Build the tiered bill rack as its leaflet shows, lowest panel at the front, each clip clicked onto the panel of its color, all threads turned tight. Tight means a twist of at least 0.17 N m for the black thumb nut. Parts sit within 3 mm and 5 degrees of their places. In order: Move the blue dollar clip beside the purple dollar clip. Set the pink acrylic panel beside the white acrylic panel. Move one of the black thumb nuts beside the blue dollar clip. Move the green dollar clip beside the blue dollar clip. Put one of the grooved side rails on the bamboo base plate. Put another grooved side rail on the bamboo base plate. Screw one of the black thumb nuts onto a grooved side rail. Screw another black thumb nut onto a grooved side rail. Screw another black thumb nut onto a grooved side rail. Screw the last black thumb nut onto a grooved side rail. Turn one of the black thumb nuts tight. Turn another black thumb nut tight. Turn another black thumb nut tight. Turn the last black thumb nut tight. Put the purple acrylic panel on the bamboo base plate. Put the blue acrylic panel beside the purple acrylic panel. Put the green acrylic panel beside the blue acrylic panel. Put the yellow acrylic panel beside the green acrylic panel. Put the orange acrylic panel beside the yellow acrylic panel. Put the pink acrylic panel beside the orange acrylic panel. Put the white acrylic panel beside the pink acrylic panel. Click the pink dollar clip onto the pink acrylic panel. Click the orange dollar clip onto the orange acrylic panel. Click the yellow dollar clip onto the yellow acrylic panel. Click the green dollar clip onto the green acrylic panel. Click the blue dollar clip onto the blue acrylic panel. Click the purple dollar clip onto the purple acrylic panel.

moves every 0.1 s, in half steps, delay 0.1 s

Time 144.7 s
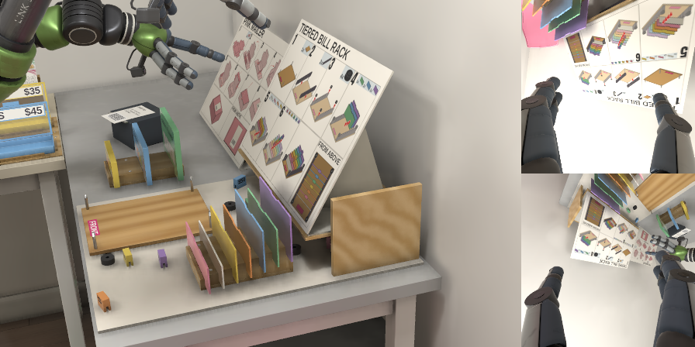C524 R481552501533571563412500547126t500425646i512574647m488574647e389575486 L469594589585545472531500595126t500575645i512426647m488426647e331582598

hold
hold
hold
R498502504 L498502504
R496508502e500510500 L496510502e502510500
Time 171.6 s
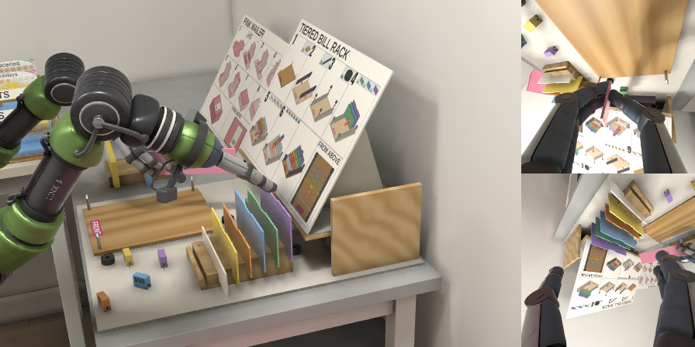C524 R481611500533571563412500547126t500425646i512574647m488574647e389634486 L443643583559578480512516598000t500507644i512494646m488493647e335640596

L526596503498446498500t500474484i500524486
L517578506498458498500
L516554514498464498500
L531528530500464500500
L549510546500460500500
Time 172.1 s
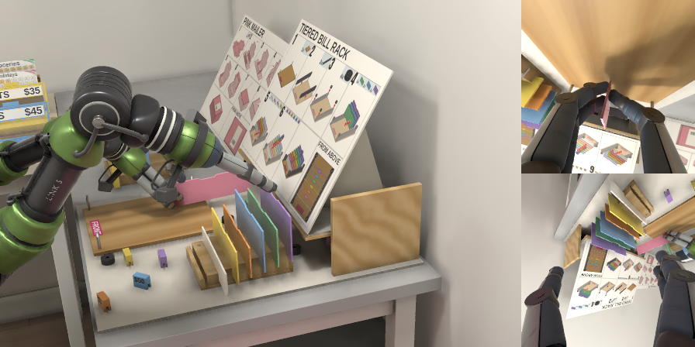C524 R481611500533571563412500547126t500425646i512574647m488574647e389634486 L449661586564577504472518595000t500507644i512494646m488493647e340639593

L567500563500458500500
L590492575500462498500t500473482i500523487
L607490596500480496500
L617492613500504496500
L612496620498528496500
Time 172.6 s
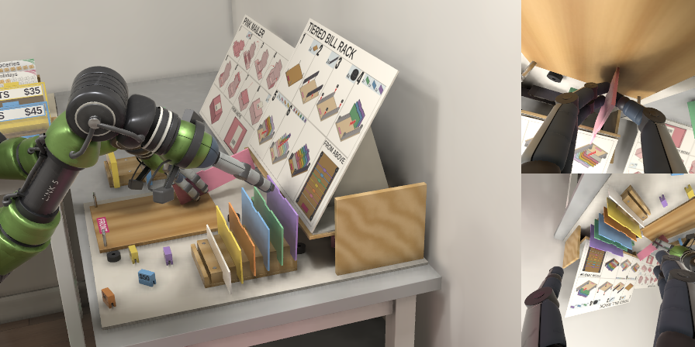C524 R480611499533570563412500547126t500425646i512574647m488574647e388634486 L461661598560578517454516587000t500507643i512496645m488491647e353635591

L597496615498542496500
L575496594499542494500t500476486i500519489
L545504564498534498500t500485491i500510494m500520489
L510498529
hold
